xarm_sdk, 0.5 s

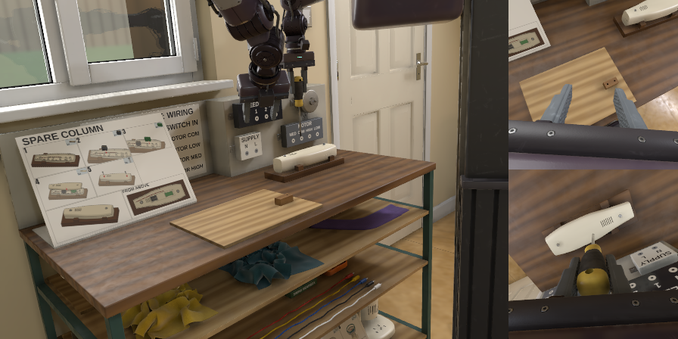R 404 -556 1037, 1 0 -100, 78 63 0, 33. L 379 -80 1027, 33 -57 -75, -86 -50 0, 55. Base. Camera 17 939 1182, 34 -90 -26, -94 -33 -8
right.set_servo_cartesian([404.3, -555.8, 1036.8, 179.7, 0.1, 128.8])
right.set_gripper_position(252)
left.set_servo_cartesian([379.1, -80.3, 1026.9, -179.7, -41.4, -60.0])
left.set_gripper_position(422)
base.move(0.0, 0.0, 0.0)

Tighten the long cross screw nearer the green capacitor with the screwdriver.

right.set_servo_cartesian([368.9, -612.7, 1027.3, 180.1, -0.3, 190.7])
right.set_gripper_position(4)
left.set_servo_cartesian([379.0, -80.0, 1027.0, -179.7, -41.4, -60.0])
base.move(-0.1, -0.2, 0.0)
